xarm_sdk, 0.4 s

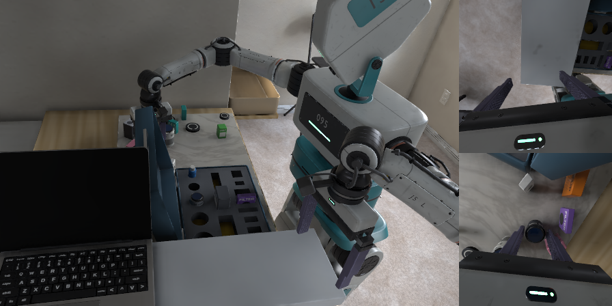R 505 -405 916, 0 0 -100, 100 4 0, 59. L 350 320 1147, 0 0 -100, 0 -100 0, 128. Base. Camera 770 664 1749, -38 -70 -61, -91 40 10
right.set_servo_cartesian([505.1, -405.4, 916.4, 180.0, -0.1, 92.2])
right.set_gripper_position(393)
left.set_servo_cartesian([349.7, 319.9, 1147.0, 180.0, 0.0, 0.0])
left.set_gripper_position(850)
base.move(0.0, 0.0, 0.0)

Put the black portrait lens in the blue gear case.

right.set_servo_cartesian([504.9, -405.5, 926.4, 180.0, -0.2, 92.2])
right.set_gripper_position(260)
base.move(0.0, 0.1, 0.0)
